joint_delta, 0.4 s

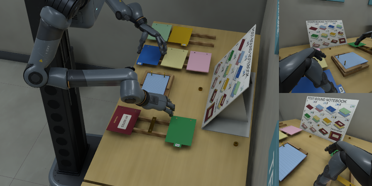R joints -28 20 -12 121 37 -51 9, 383 -185 64, -9 47 -88, 99 9 -5, 96, tips 17 -12 122, 29 104 124, 6 106 125, -18 106 121. L joints -39 52 -30 125 30 -8 31, 303 166 75, 6 -59 -80, -98 11 -15, 96, tips 17 13 122, 29 -106 123, 6 -107 124, -18 -107 121. Torso joints 850. Base. Camera 551 -1443 1288, -14 73 -67, 98 17 -2

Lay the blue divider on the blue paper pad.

Rt500500500i500502500m500500500r500500500 L500583495473545580511499t500500500i500500500m500500500r500499499 B500500500
